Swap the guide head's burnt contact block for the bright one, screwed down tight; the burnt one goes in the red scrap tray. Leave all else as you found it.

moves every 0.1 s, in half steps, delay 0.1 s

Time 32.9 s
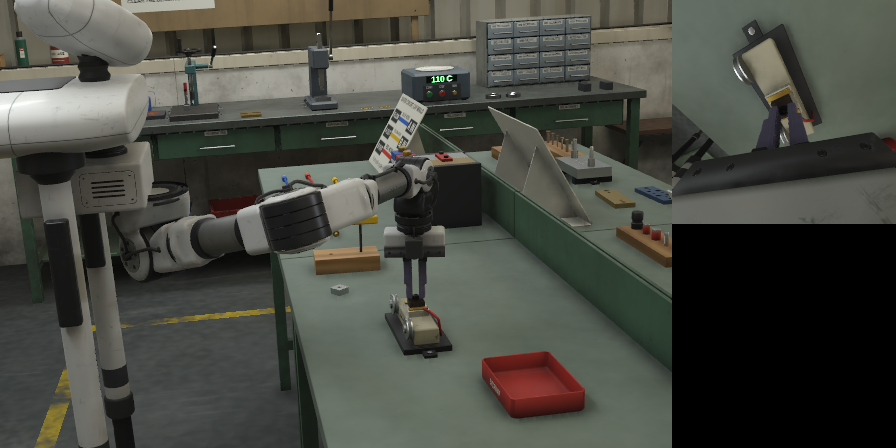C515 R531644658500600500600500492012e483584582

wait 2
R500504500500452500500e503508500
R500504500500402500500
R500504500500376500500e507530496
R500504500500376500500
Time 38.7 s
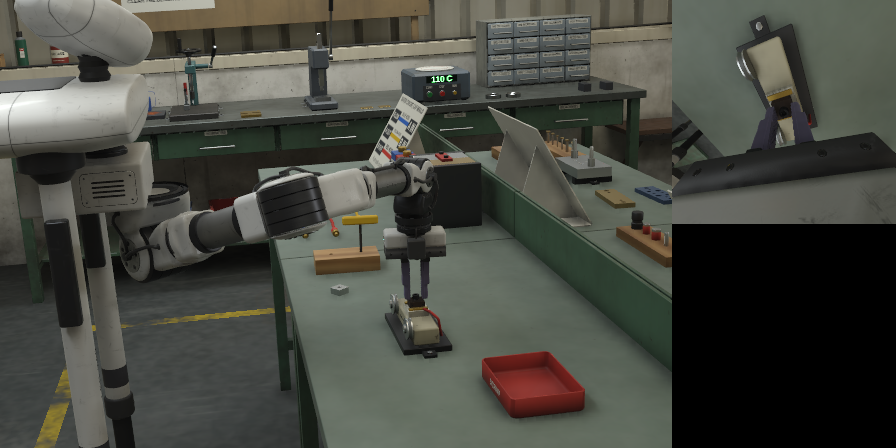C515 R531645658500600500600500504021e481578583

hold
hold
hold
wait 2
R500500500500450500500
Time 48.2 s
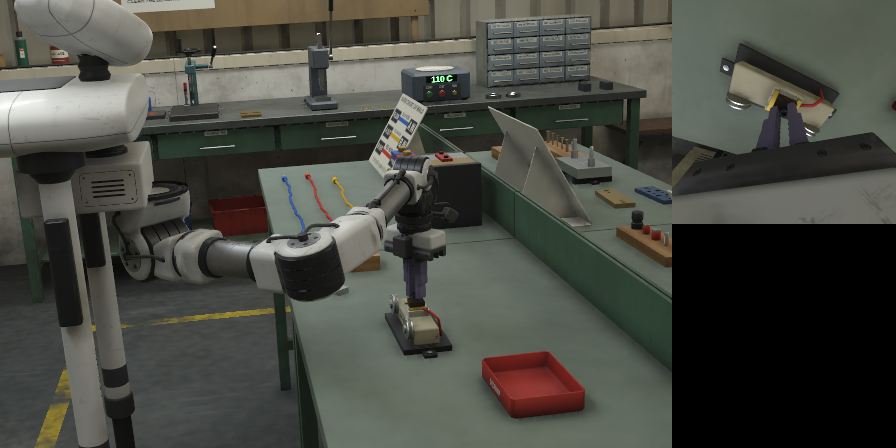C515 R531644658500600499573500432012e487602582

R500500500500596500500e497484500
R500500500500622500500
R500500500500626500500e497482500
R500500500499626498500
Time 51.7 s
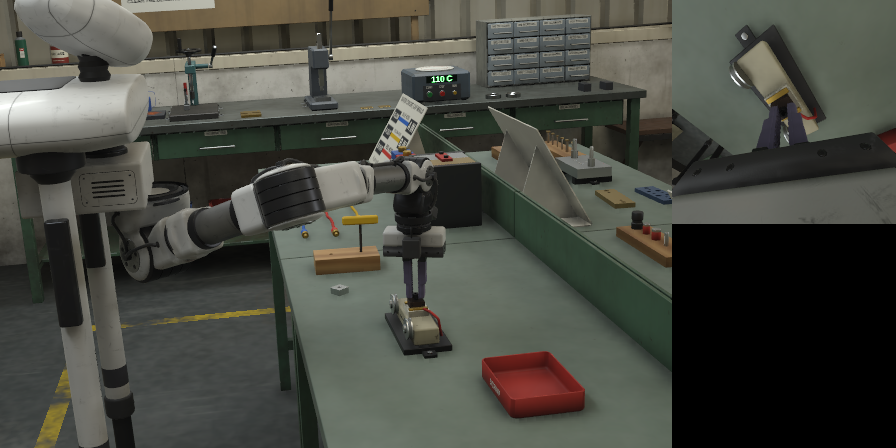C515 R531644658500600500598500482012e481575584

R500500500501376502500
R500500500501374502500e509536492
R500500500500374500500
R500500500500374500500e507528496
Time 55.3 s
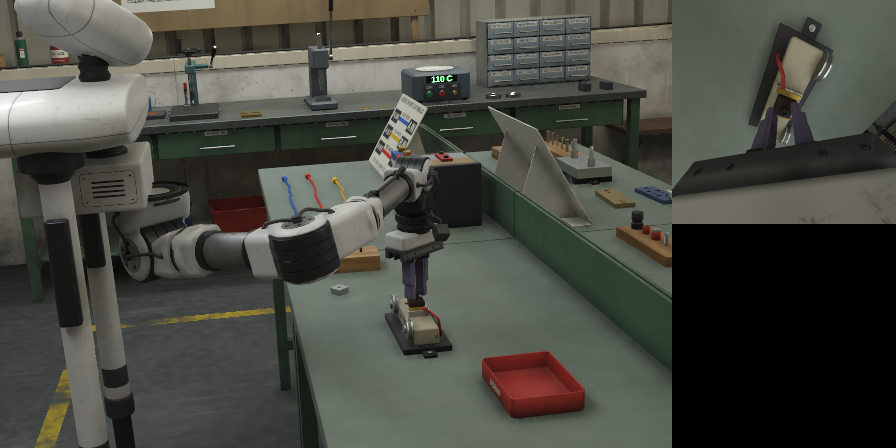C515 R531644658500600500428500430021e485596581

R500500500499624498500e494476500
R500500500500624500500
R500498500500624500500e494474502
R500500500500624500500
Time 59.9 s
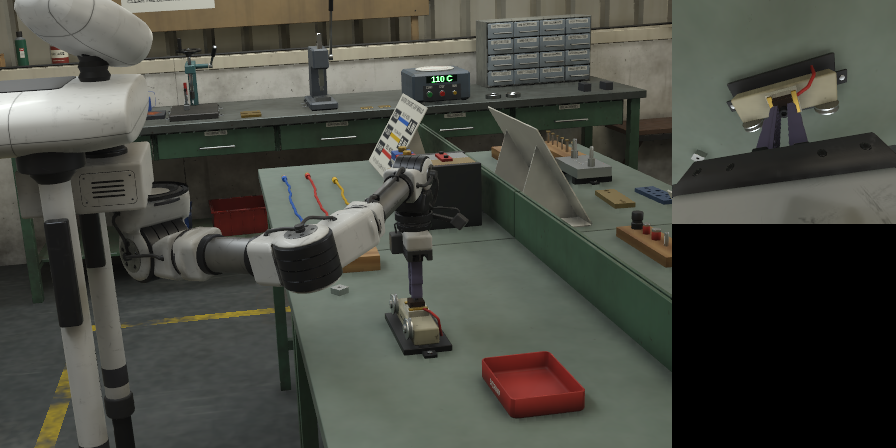C515 R531644658500600500511500401011e486600581

R500494500
R498496501500496500500
R500498500
hold
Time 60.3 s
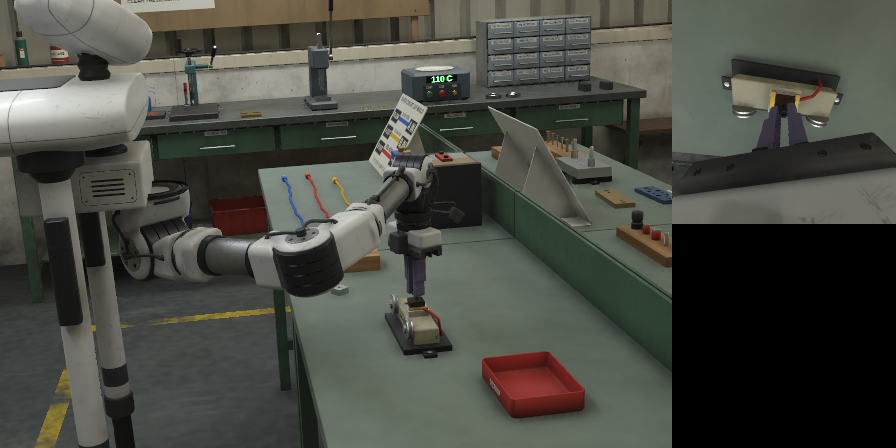C515 R531643658500600500550500414011e486601581

hold
R500482500
R498466504e501474507
R491458521500506500500e502446514
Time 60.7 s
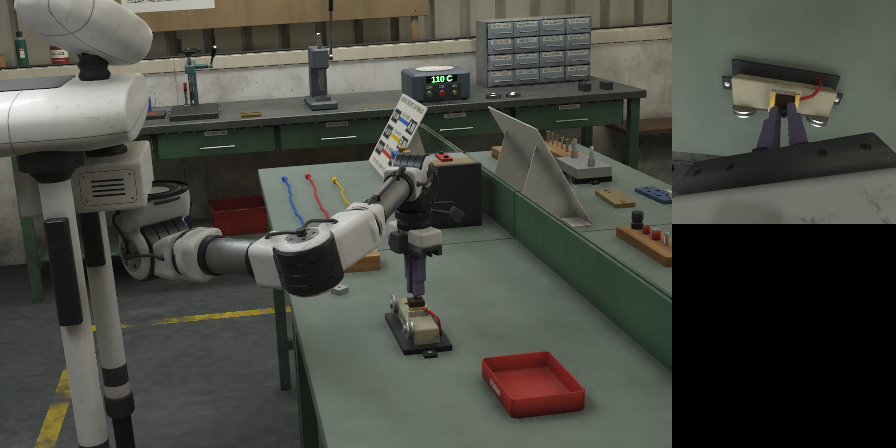C515 R531642658500600500550500414011e486600581

R484460543500514500500e508436528
R473462570500536500500e518442543
R465468592500560500500e527452561
R460472604500586500500e529450572
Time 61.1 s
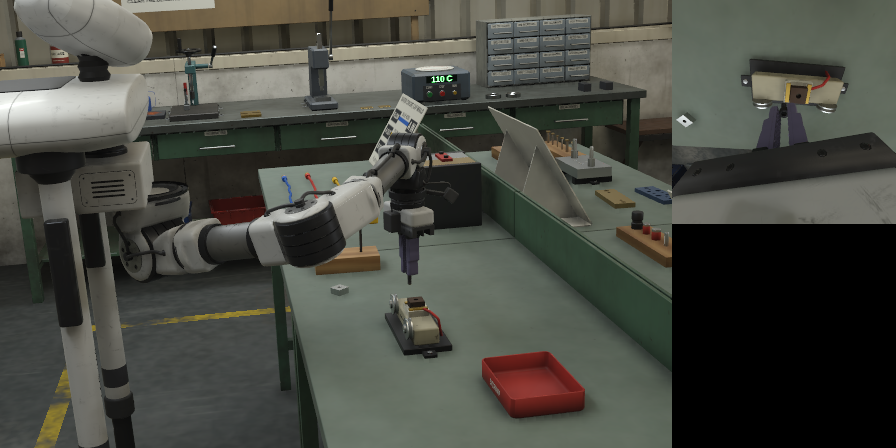C515 R528633666500600500540500408011e488589586

R457474607500602500500e530460576
R455476608500610500500e527462582
R455480611500614500500e522456588
R456484613500614500500e513448593
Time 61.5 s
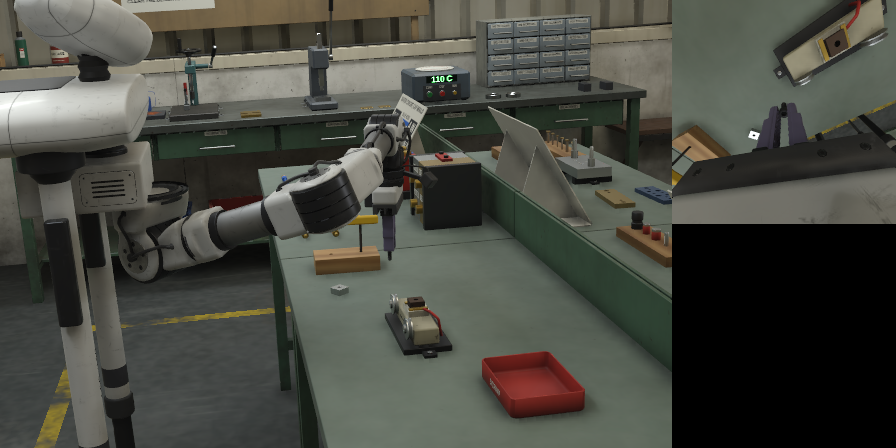C515 R520628685500600500484500401011e494580602

R457484610499612498500e515464595
R457488607499610498500e522494597
R458490609502610499500e524516600
R458494611502612499500e517512604
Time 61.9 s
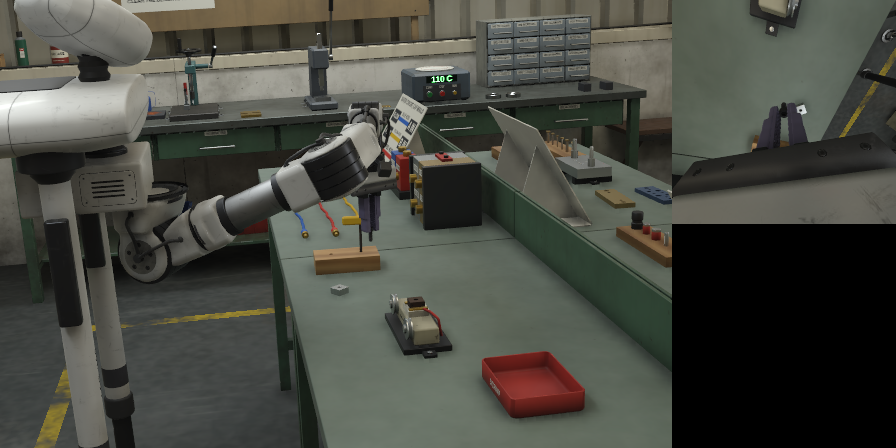C515 R510625711500600499413500450011e498573622

R455496614500616500500e509512610
R453498615499616498500e499502613
R455504614499616498500e489500611
R455508614500616497500e483508611
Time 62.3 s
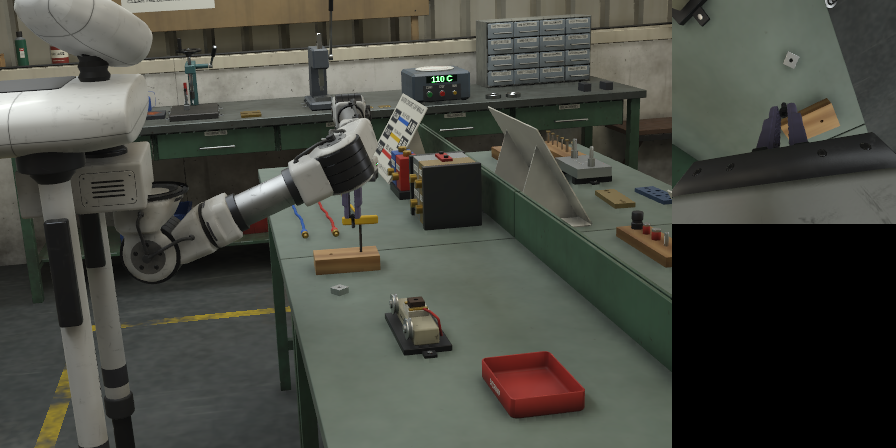C515 R501624734500600499404500527011e500576644

R455516611502616499500e478512607
R460528602502606499500e475510597
R466540586502592499500e475508579
R477558556502570499500e486516551
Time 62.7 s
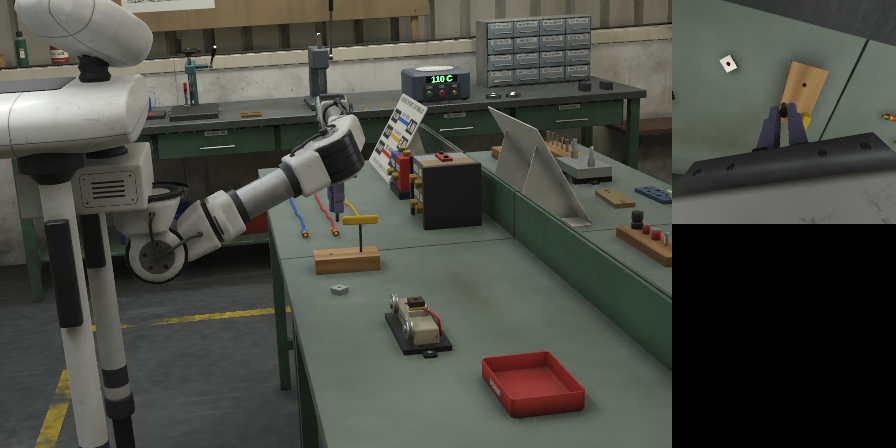C515 R492627756500600499452500588011e495577666

R491572526502548499500e498522523
R500568506502528499500
R500552500
R502530499500504500500
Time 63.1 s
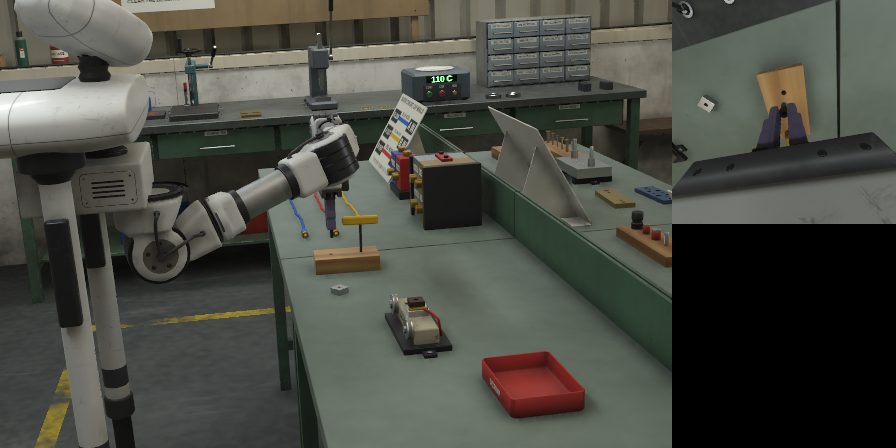C515 R489640764500600500488500599011e494581674

hold
R500502500
hold
hold
hold
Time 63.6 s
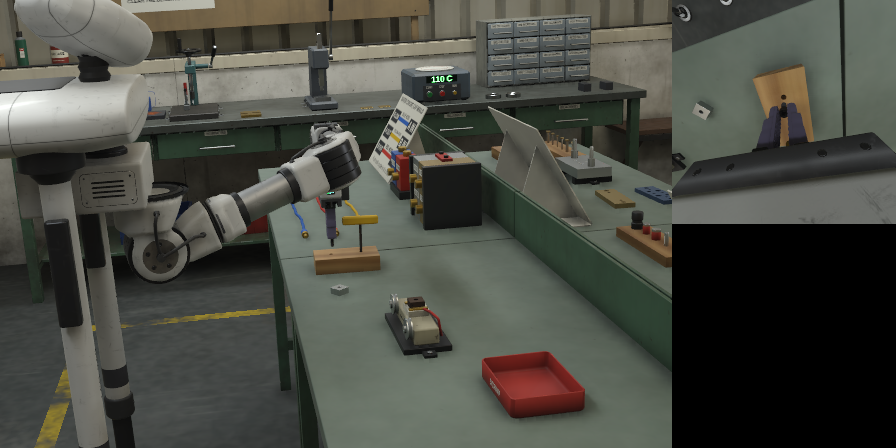C515 R489643764500600500489500599011e494583674

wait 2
R497504500
R496510501
R494512500
R496512501
R497512500
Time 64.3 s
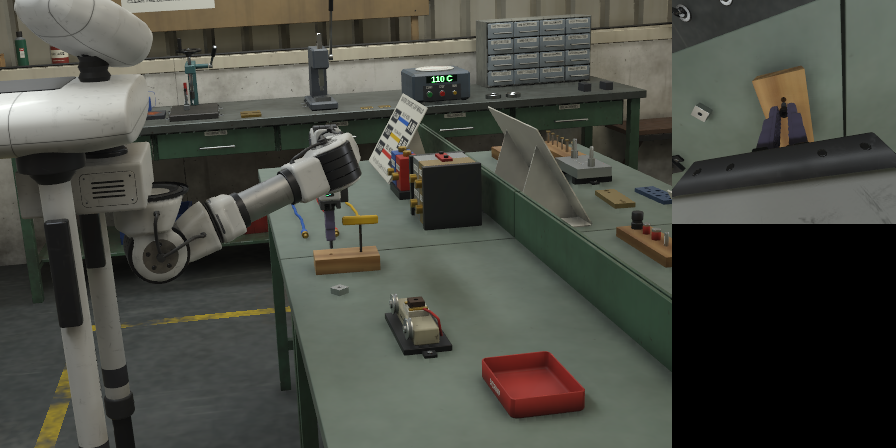C515 R488645764500600500489500599011e495583674

R500512500
R500512500
R500512500
R500512500
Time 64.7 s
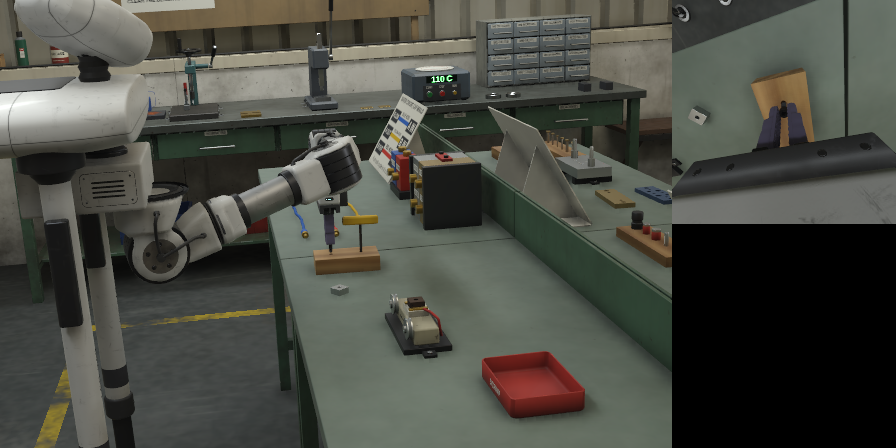C515 R488647764500600500489500599011e495585674

R500512500
R500512500
R500512500
R500512500
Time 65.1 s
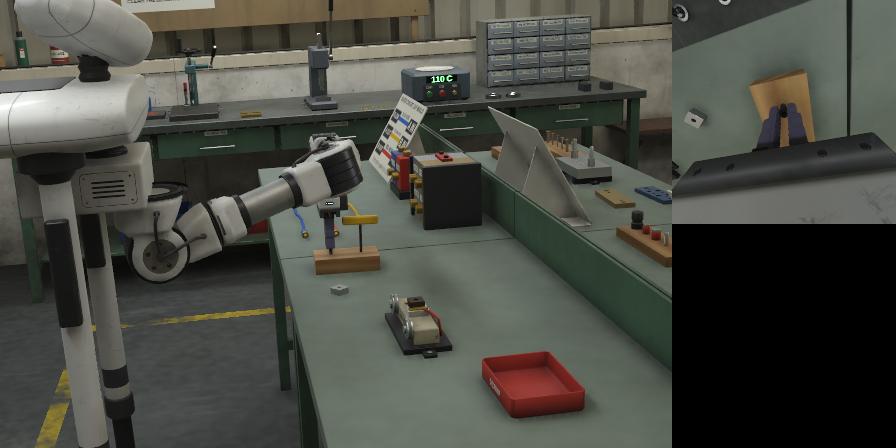C515 R488650764500600500489500599011e495586674

hold
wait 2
R500500500500500500514
R500500500500500500511
hold
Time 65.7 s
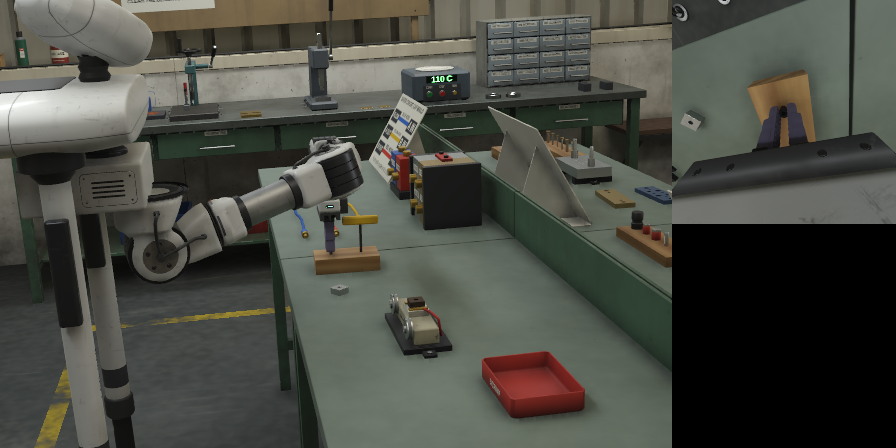C515 R488651764500600500489500599011e496587674

hold
hold
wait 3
R500482500
R500460500500502500500e494478500
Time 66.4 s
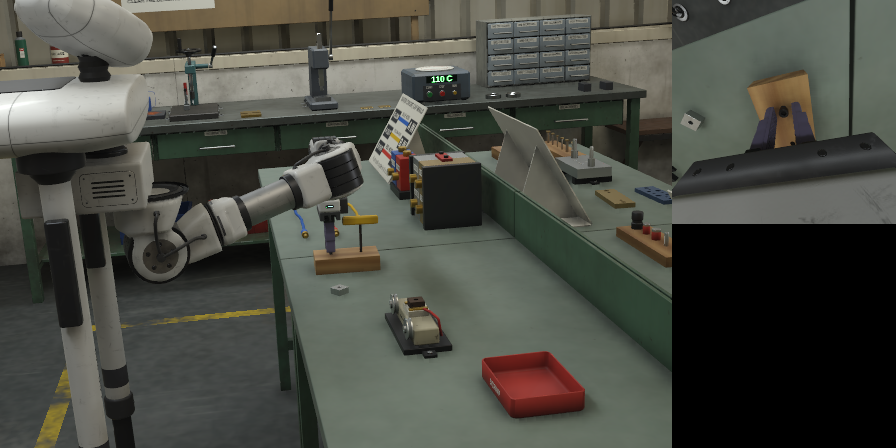C515 R488651764500600500489500599022e496587674

R500430500500506500500e489460496
R500410500500510500505e485452497
R500404500500518500500e486462499
R502412499500522500503e493482501
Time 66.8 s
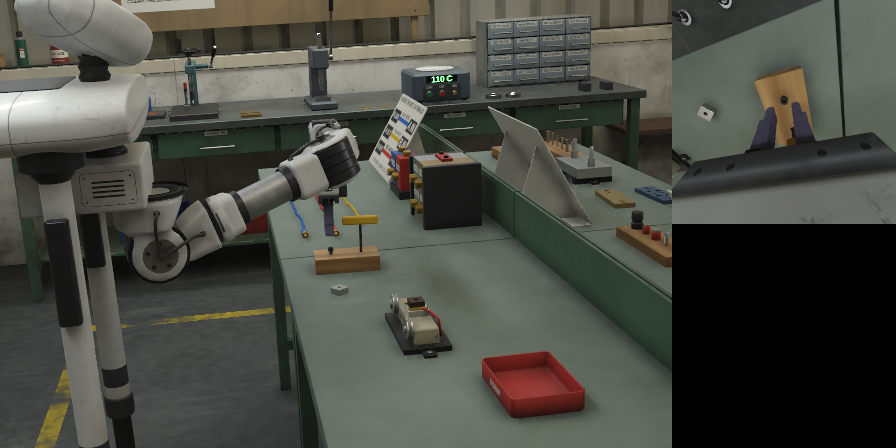C515 R488639764500600500493500600022e494580674

R505434490500522500500e499490496
R512456477500522500500e505486481
R520476449500526500500e513480453
R531486425500532500500e521480425
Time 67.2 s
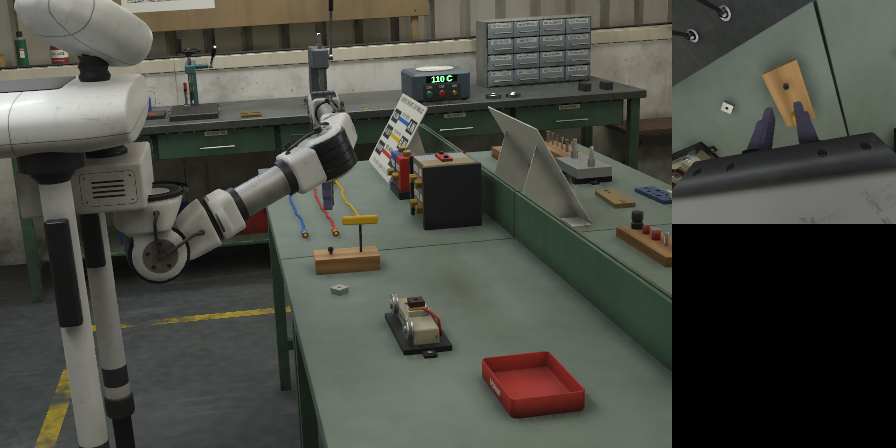C515 R489625762500600500509500600027e493577672

R540496401498540501504e532504405
R546500390498544501507e533514394
R548506383500546500500e524508386
R548508383500546500509e511496383
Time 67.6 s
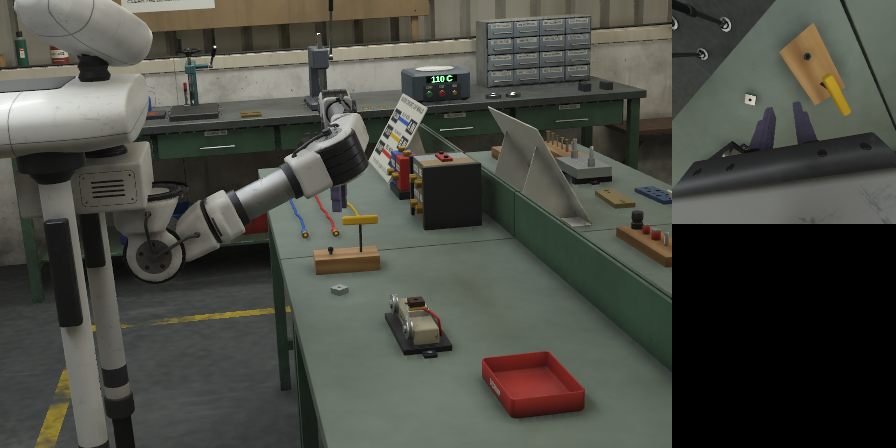C515 R496623744500600500534500594025e499576654

R545510383498546501500e501494384
R547512385498546501503
R547516385497546500500
R547516385499546498503e482500395
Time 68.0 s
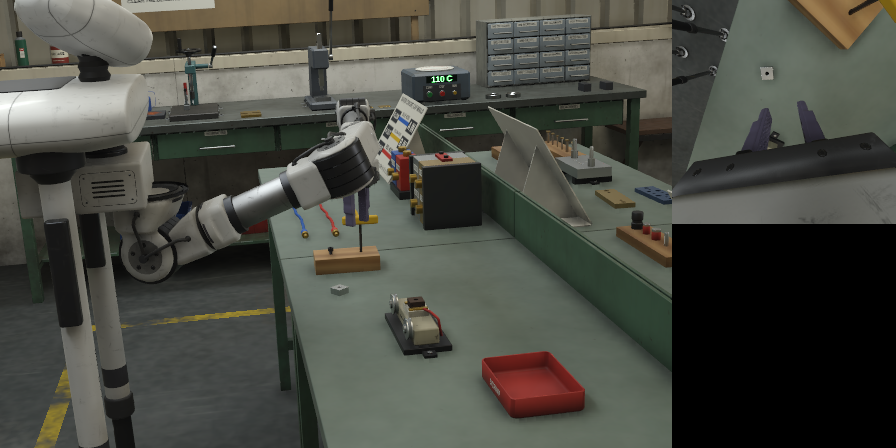C515 R505625723500600500560500580037e499575630

R547516385500546500500e475498396
R547516385500548500500e469500401
R547518385498548501500e467504408
R545520386498546501505e463506413
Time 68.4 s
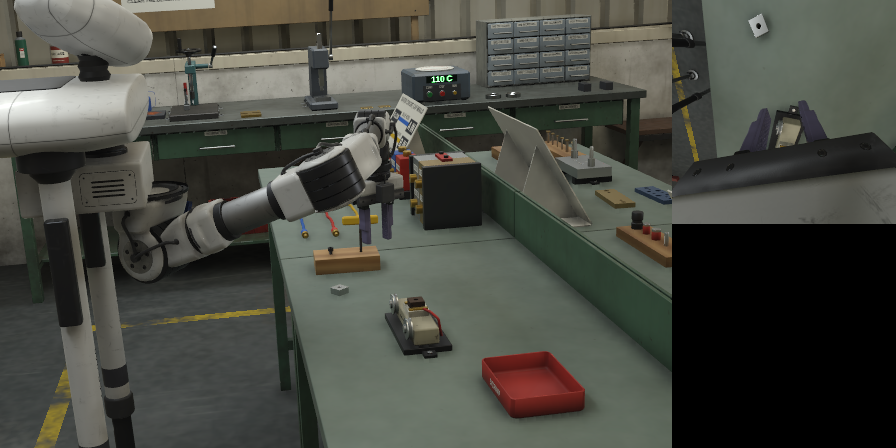C515 R514628699500600501582499557040e495575608

R546522388500544500500e460506419
R545524389500540500500e460512424
R541526397498530501500e463514434
R536524412498520501500e470514449
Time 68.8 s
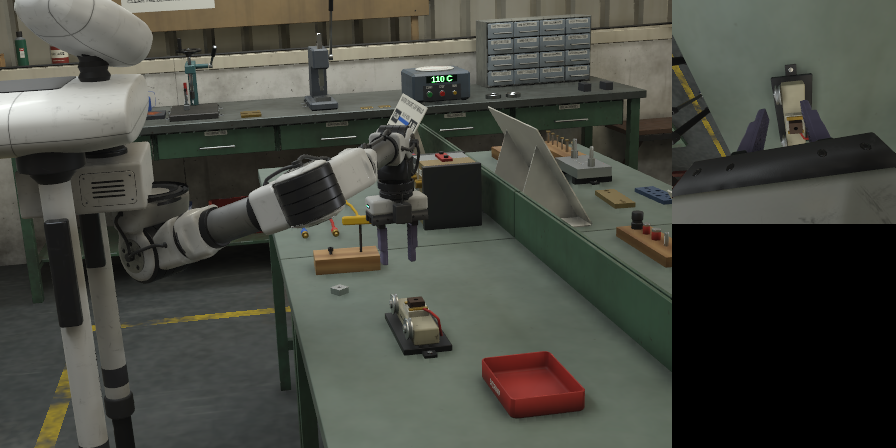C515 R525633673500600501597500524045e487577591

R527522438499510498500e479512466
R516518460e488510479
R507512481
hold
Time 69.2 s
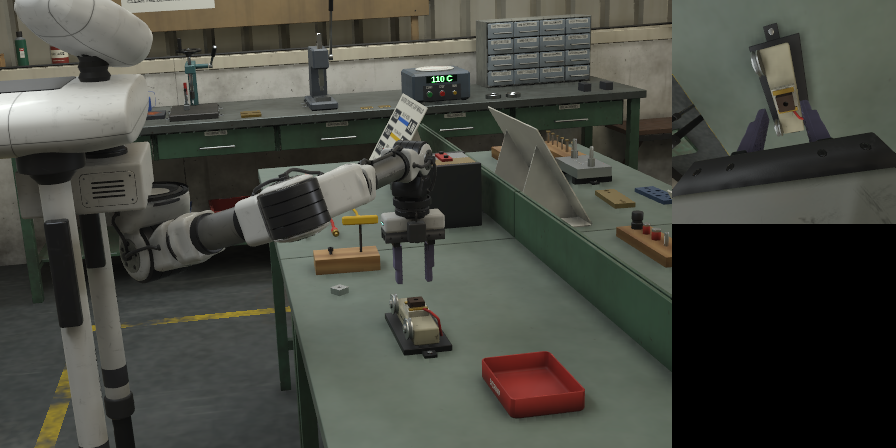C515 R531637659500600500599500515045e482580583

hold
hold
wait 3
R498514501500500500497
R498528501500502500495
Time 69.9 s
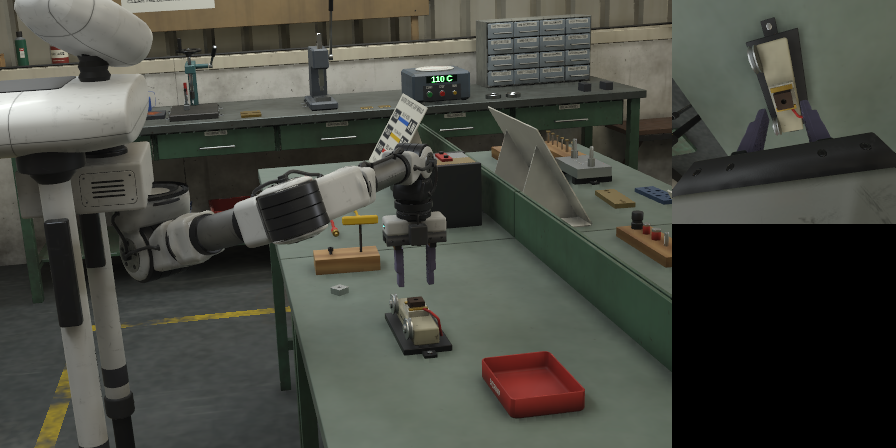C515 R531638658500600500599500515045e482580582

R498542501500502500505
R500544500500500500500
R500534500
R500518500
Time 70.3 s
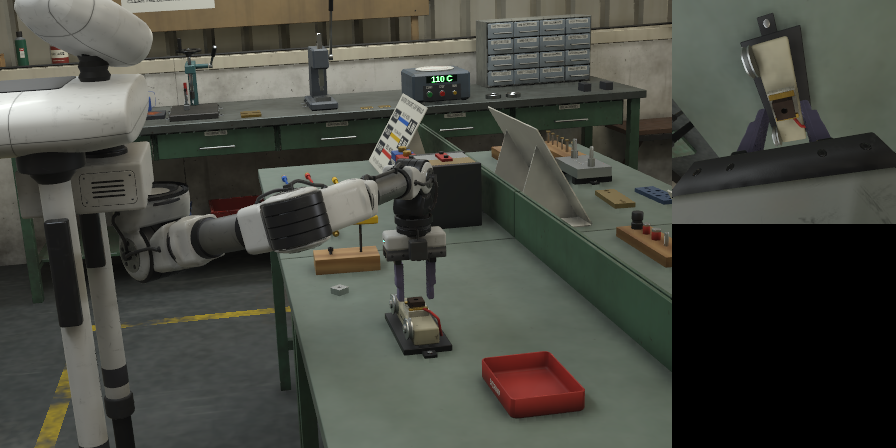C515 R531645658500600500599500514045e483584582

R500506500
hold
hold
R500500500500500500476
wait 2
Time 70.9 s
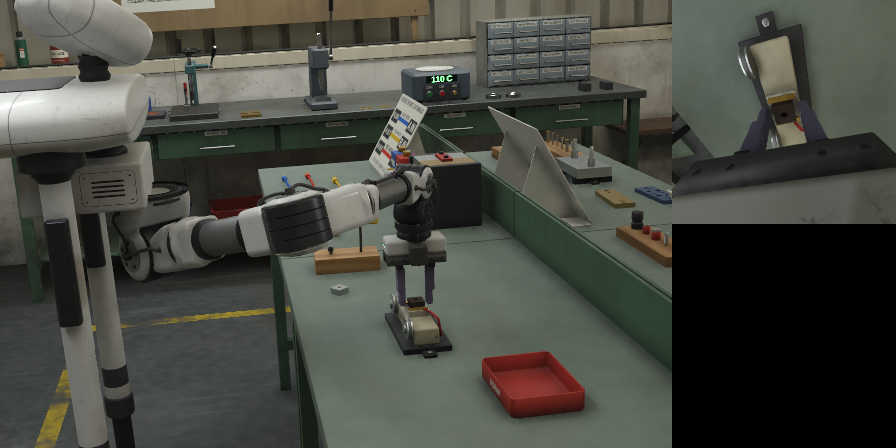C515 R531648659500600500599500515040e483585582

hold
hold
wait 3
R502484499
R505466493e493480501
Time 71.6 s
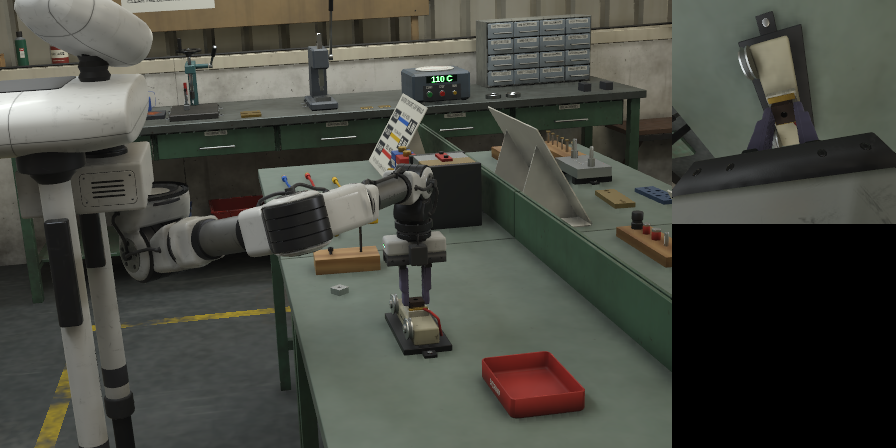C515 R531648659500600500599500515028e483585582

R515448474e485474494
R528442453e480476488
R545454426e478490480
R556472408e479502476
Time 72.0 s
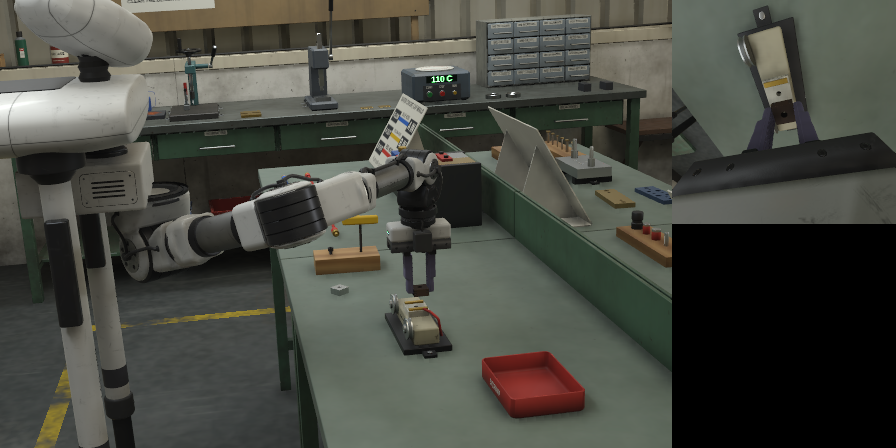C515 R534639654500600500599500515028e480581580

R561490399e482510476
R563500397e486512480
R563508397e494518487
R563512397e495520488
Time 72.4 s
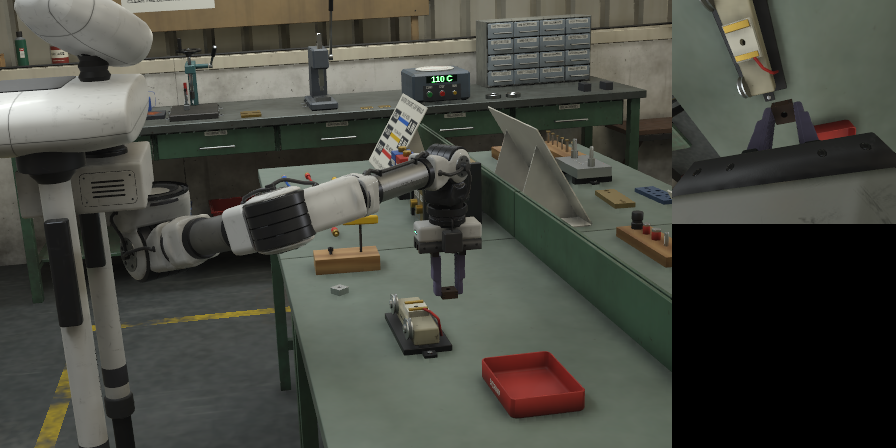C515 R544635637500600500599500515028e477583576

R561518399500500500500e502524493
R561522399e507522499
R560526400e511522504
R559528403e519524510
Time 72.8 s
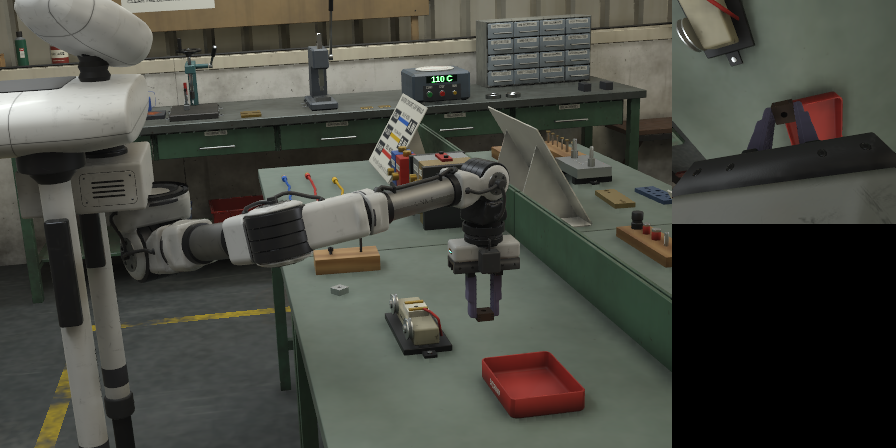C515 R557638616500600501599500515028e477587574

R554530412e519524513
R546532424
R534526448
R521520469
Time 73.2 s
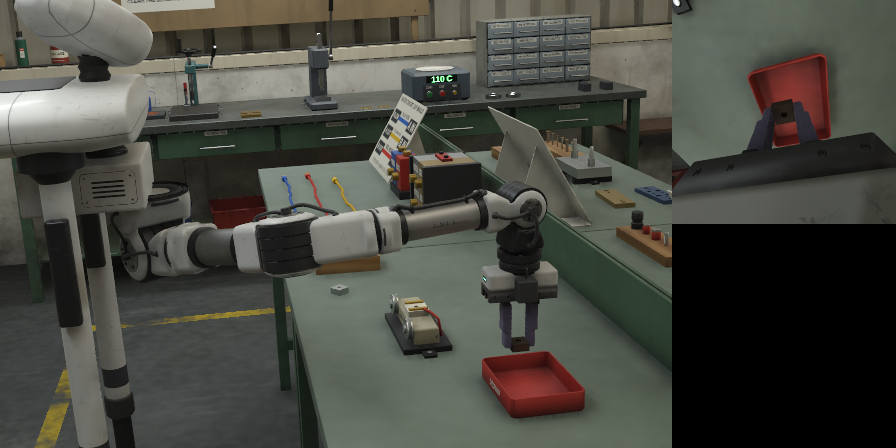C515 R569645595500600501599500514028e481592577

R509512489
hold
hold
hold
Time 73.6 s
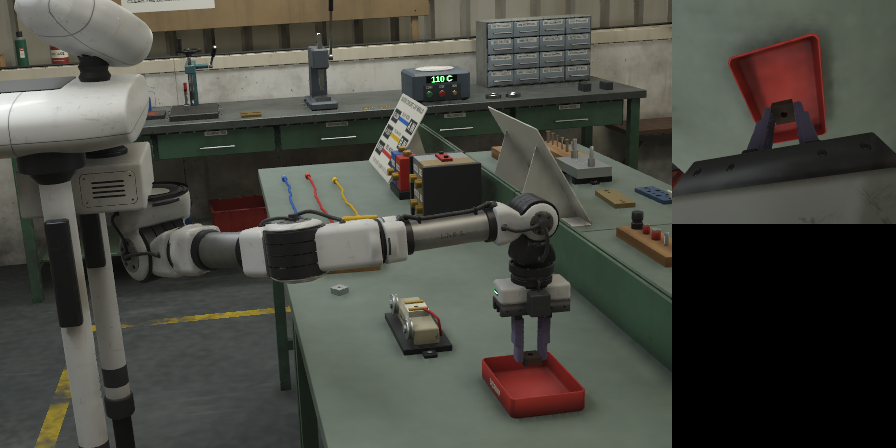C515 R572648591500600500599500515028e482595578

R500498500
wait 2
R501512502
R504528502
R501546502
R500552500
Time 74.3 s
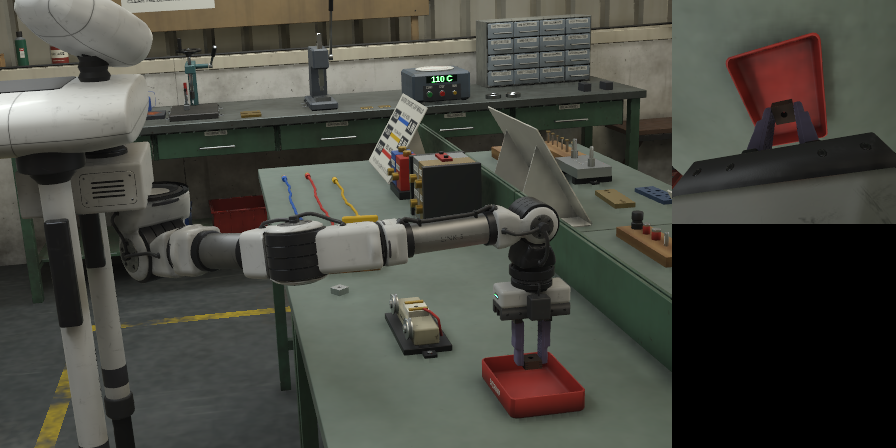C515 R572650591500600500599500514028e483596578

R500542500e500516497
R500528500
R500516500
R500512500
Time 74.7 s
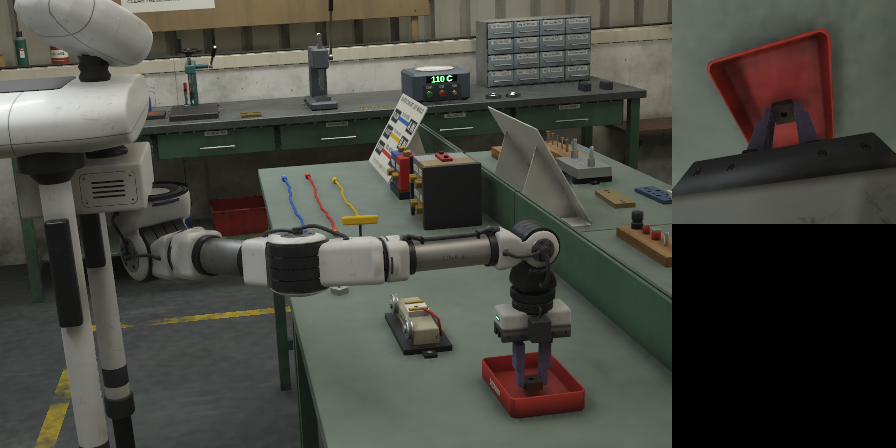C515 R572658591500600500599500514028e483600577

R500508500
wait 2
R500504500500500500514
R500504500500500500509
hold
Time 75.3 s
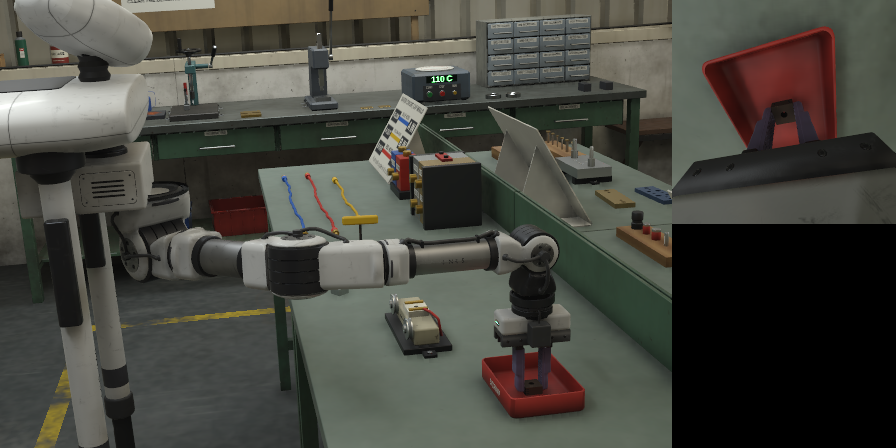C515 R572660591500600500599500515028e483601577

hold
R500500500
hold
hold
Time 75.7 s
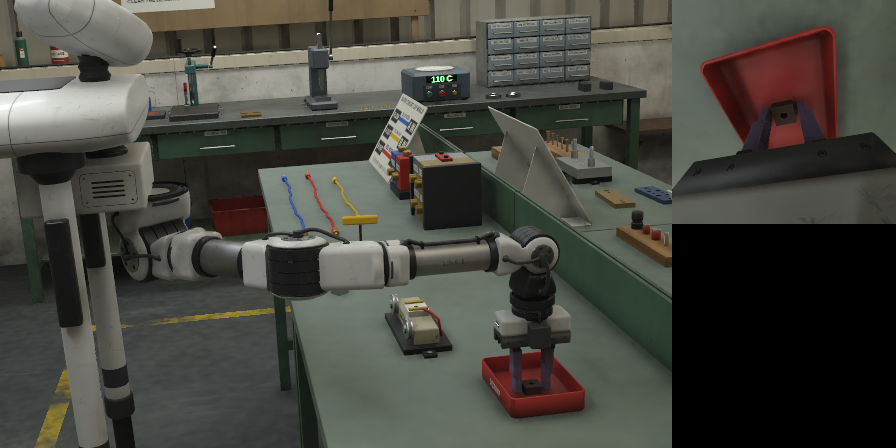C515 R572661591500600500599500515037e483601577

hold
R500482500
R498462501
R497444505
R490436516e496464501
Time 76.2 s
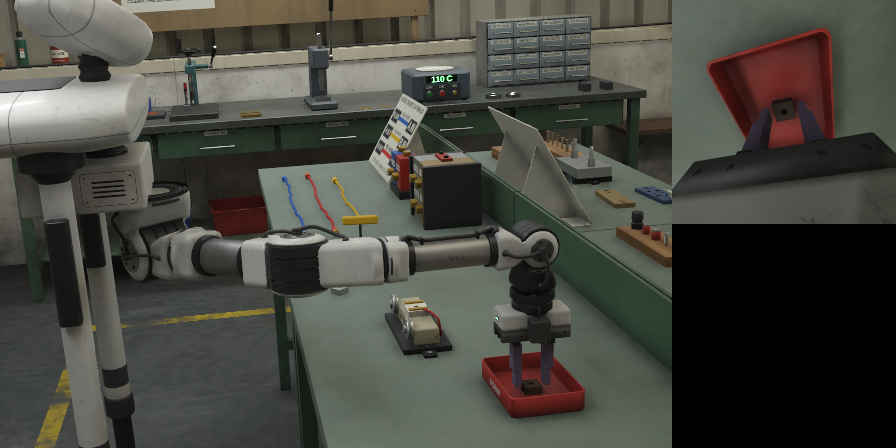C515 R572657591500600500599500515037e483599577

R475436545500498500500e488456495
R457440573500494500505
R442452593500490500500
R436464601501486502503e480472488
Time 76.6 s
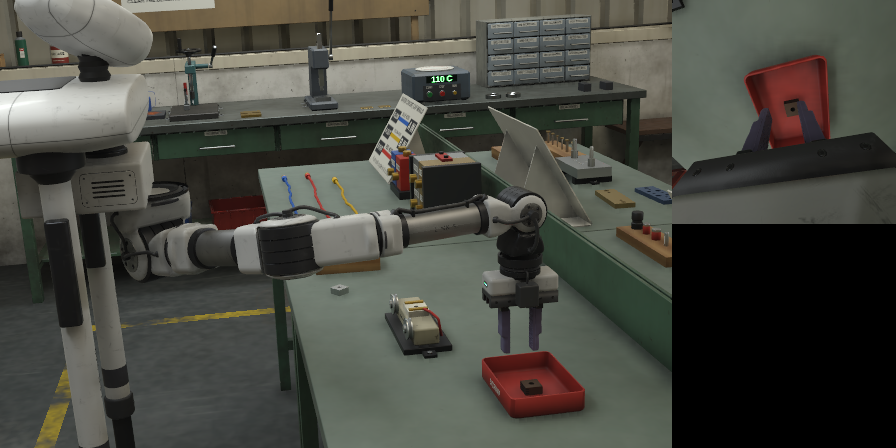C515 R567645599501600500599499516037e480592576

R436472607501484502500e485472494
R434476608501484502500e492478499
R434480611501484502500e500482506
R434486611501484502503e505482512
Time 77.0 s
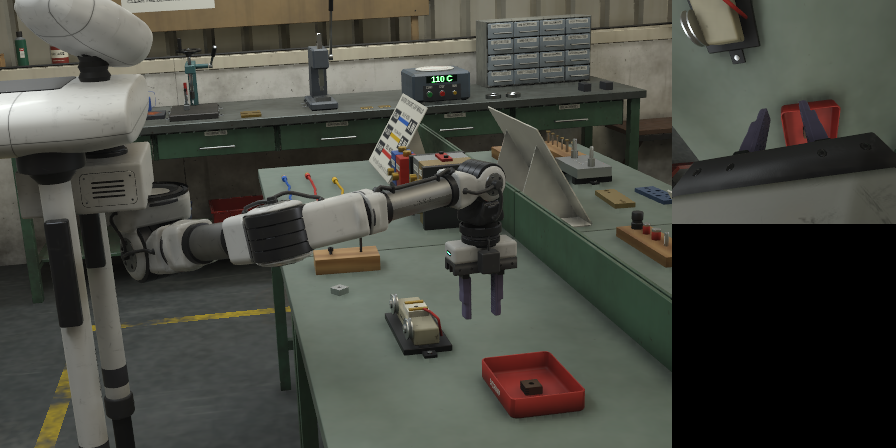C515 R554638620501600500596499526040e476586574

R434490611501484502500
R432492609500482500504
R431494610500482500500
R432494612501484502500e527486535
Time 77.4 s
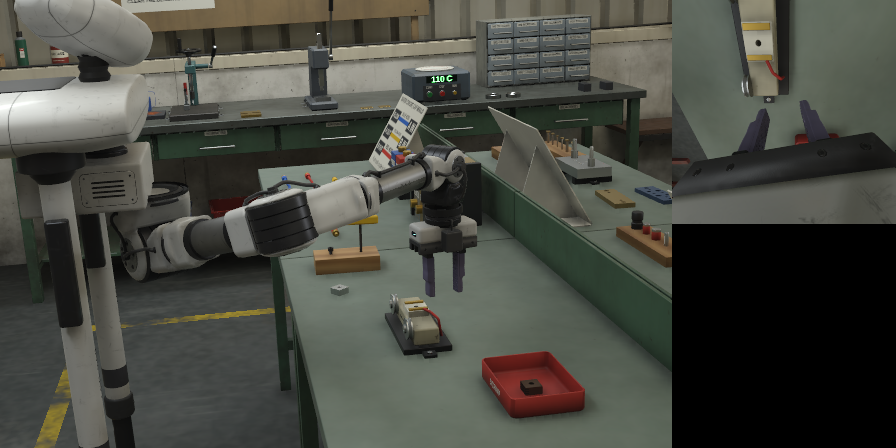C515 R541636642501600500593500537044e478583577

R434496611501484502500e530484542
R435500609501484502500e533486548
R434504608500484500500e536490556
R434504608500484500504e539494561
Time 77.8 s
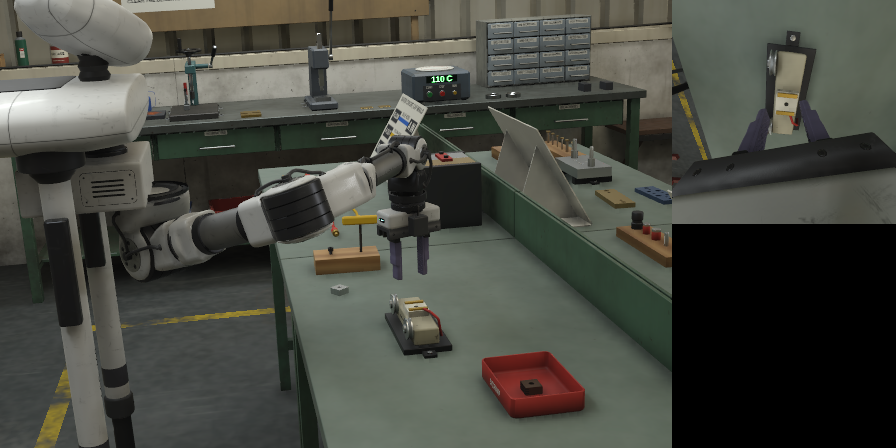C515 R527635665500600500588500548044e484580585

R432506609501482502500e538492567
R432510609501482502505e539494577
R434514608500484500500e538496583
R435518609500484500500e536500590
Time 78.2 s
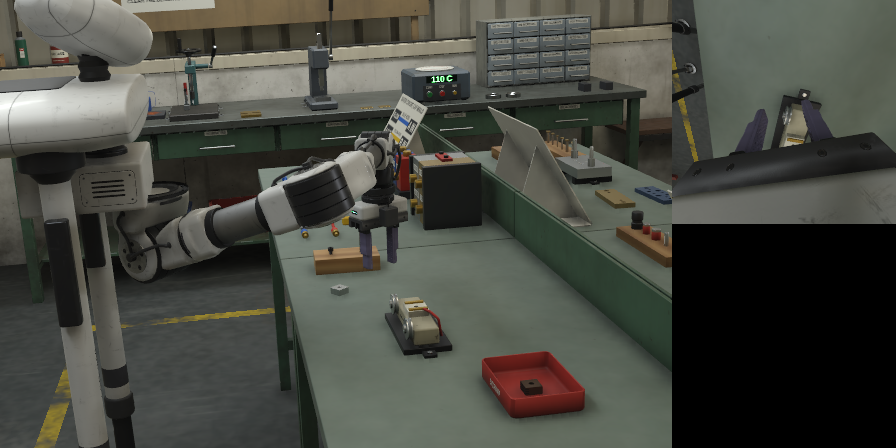C515 R513637687500600500581500558049e492578599

R436524607500484500500e533502595
R436530604501486502500e530508598
R442540593501490502500e525514592
R454546576502494499504
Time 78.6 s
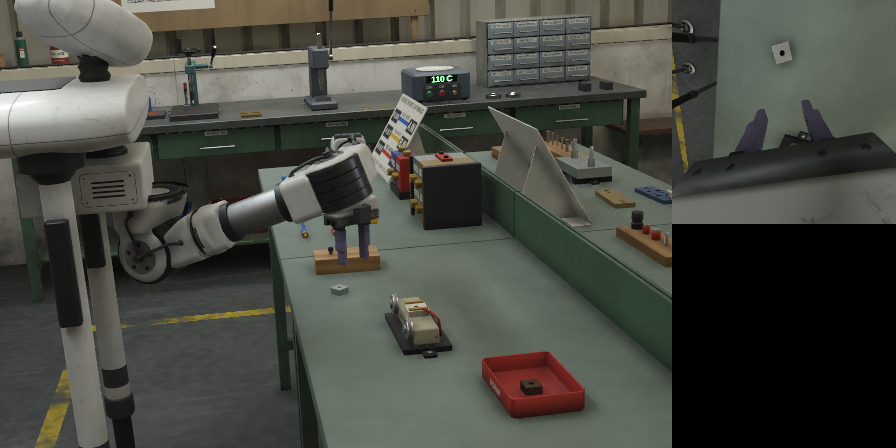C515 R500641709500600499575500567049e499579619

R472544547
R487534524
R495522507501500502500
R497508503501500502497
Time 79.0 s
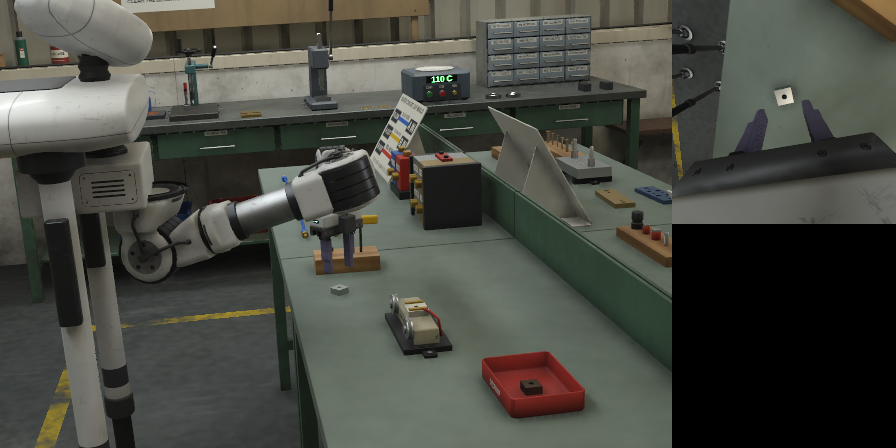C515 R493650720500600500573500568053e502582631

R500500500
hold
R502500499500500500507
R500500500
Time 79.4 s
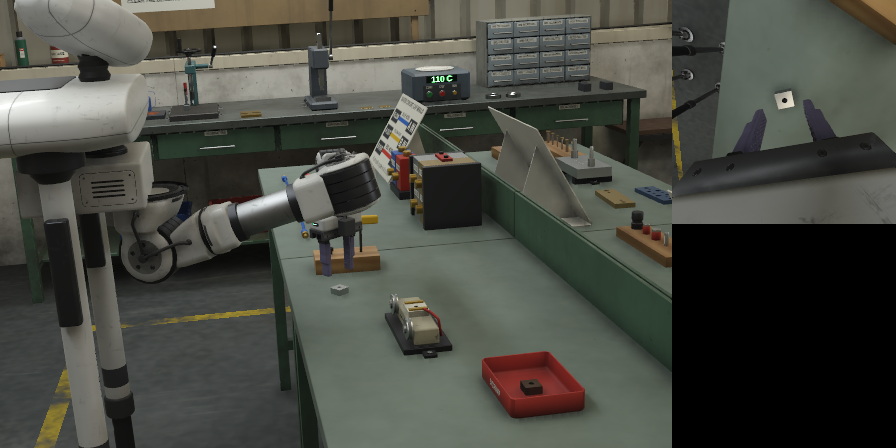C515 R493651721500600500573500568053e502583631

hold
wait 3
R501516502500500500494
R501532502500498500490
R500548500
